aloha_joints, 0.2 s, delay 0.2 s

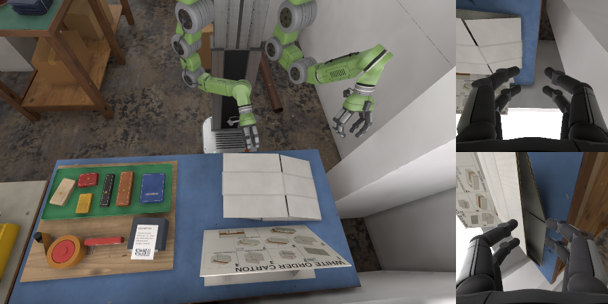R joints -48 -25 21 117 -9 -80 -113, 453 28 880, 81 16 -57, -58 3 -82, 45, tips 18 -30 147, 18 30 146, -18 31 146, -18 -31 146. L joints 27 -13 89 64 75 -150 -46, 520 359 1073, 47 0 -88, 0 100 0, 40, tips 18 28 147, 18 -28 146, -18 -27 147, -18 28 147. Torso joints 670. Base. Camera 925 -163 1713, -47 8 -88, 8 100 5
[0.463, -0.231, 1.556, 1.113, 1.310, -2.620, -0.809, 0.31, 0.018, 0.028, 0.147, 0.018, -0.028, 0.146, -0.018, -0.027, 0.147, -0.018, 0.028, 0.147, -0.834, -0.429, 0.370, 2.042, -0.165, -1.399, -1.970, 0.36, 0.018, -0.030, 0.147, 0.018, 0.030, 0.146, -0.018, 0.031, 0.146, -0.018, -0.031, 0.146, 0.670, 0.000, 0.000, 0.000]

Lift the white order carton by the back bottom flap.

[0.464, -0.227, 1.557, 1.109, 1.311, -2.621, -0.809, 0.31, 0.018, 0.028, 0.147, 0.018, -0.027, 0.147, -0.018, -0.028, 0.147, -0.018, 0.028, 0.147, -0.787, -0.328, 0.370, 1.938, -0.150, -1.365, -2.009, 0.25, 0.018, -0.024, 0.147, 0.018, 0.024, 0.146, -0.018, 0.024, 0.146, -0.018, -0.025, 0.146, 0.670, 0.000, 0.000, 0.000]
